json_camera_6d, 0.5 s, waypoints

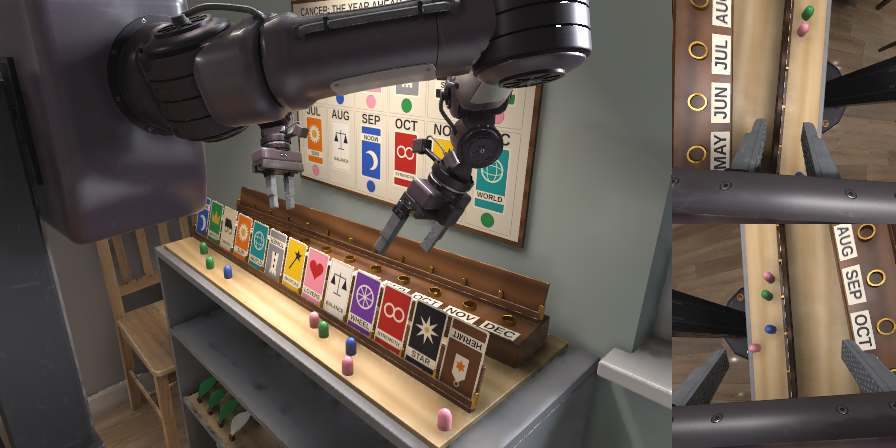R 119 35 833, -43 77 47, 74 0 67, 110. L -121 -45 1104, 11 99 -13, -74 0 -67, 34. Base. Camera 1428, -2 -93 -36
{"right": {"position": [0.119, 0.035, 0.833], "rotation": [-0.512, -0.642, 0.570, 0.742, 0.004, 0.671], "gripper": 0.110}, "left": {"position": [-0.121, -0.045, 1.104], "rotation": [0.662, -0.172, -0.730, -0.741, -0.003, -0.671], "gripper": 0.034}, "base": [0.000, 0.000, 0.000]}

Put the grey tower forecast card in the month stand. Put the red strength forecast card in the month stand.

{"right": {"position": [0.112, 0.093, 0.845], "rotation": [-0.512, -0.642, 0.571, 0.741, 0.005, 0.671], "gripper": 0.070}, "left": {"position": [-0.126, -0.001, 1.112], "rotation": [0.668, -0.177, -0.723, -0.735, -0.005, -0.678], "gripper": 0.034}, "base": [0.000, 0.000, 0.000]}
